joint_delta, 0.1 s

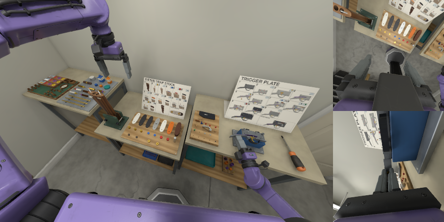R joints 132 127 6 120 88 -34 59, 452 -372 941, 100 7 0, 1 -9 -100, 8. L joints 151 25 28 76 0 -106 52, 545 263 1257, 0 0 -100, 0 -100 0, 94. Torso joints 817. Base. Camera 126 7 1528, 64 6 -77, 9 -100 0

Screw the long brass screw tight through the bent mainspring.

R505498495497504497724492 L498500500500499501499500 B500500500
